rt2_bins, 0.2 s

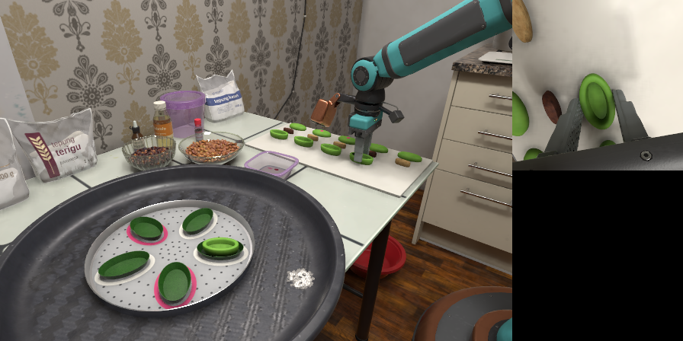R 531 -230 32, 0 0 -100, 15 99 0, 36. Camera 343 678 449, 45 -76 -46, -87 -50 -2

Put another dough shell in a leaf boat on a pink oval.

0 128 128 128 128 128 128 176
